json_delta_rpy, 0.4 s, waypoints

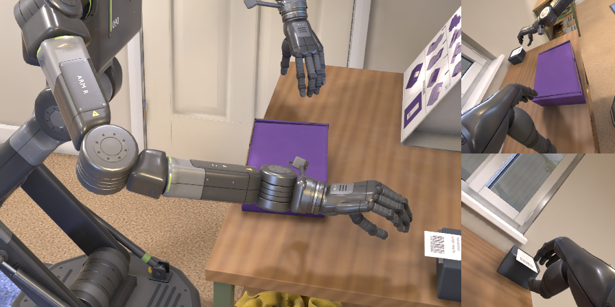R 707 -296 862, 73 3 -69, 69 2 73, 34, tips 15 22 124, 21 71 125, 5 71 125, -13 73 122, -27 75 109. L 447 155 913, -2 1 -100, -57 82 2, 96, tips 15 12 123, 21 -106 124, 4 -106 126, -12 -107 122, -28 -103 103. Base. Camera 679 -1459 1662, -20 84 -50, 97 24 2

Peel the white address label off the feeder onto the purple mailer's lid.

{"right": {"position": {"x": 11.7, "y": -0.1, "z": -10.1}, "rotation": {"roll": -0.1, "pitch": -0.1, "yaw": -0.2}, "grip": 0.36, "thumb": {"thumb_x": 0.0, "thumb_y": -0.2, "thumb_z": 0.1}, "index": {"index_x": 0.0, "index_y": 0.3, "index_z": 0.1}, "middle": {"middle_x": 0.2, "middle_y": 0.2, "middle_z": 0.1}, "ring": {"ring_x": 0.0, "ring_y": -0.1, "ring_z": 0.0}, "little": {"little_x": 0.1, "little_y": -0.1, "little_z": 0.0}}, "left": {"position": {"x": 0.4, "y": -4.7, "z": 0.0}, "rotation": {"roll": 1.4, "pitch": 0.1, "yaw": -2.5}, "thumb": {"thumb_x": -0.2, "thumb_y": -0.7, "thumb_z": 0.8}, "index": {"index_x": -0.1, "index_y": -0.2, "index_z": 0.1}, "middle": {"middle_x": 0.0, "middle_y": -0.1, "middle_z": 0.0}, "ring": {"ring_x": 0.1, "ring_y": 0.0, "ring_z": 0.0}, "little": {"little_x": 0.4, "little_y": -0.5, "little_z": -0.2}}}
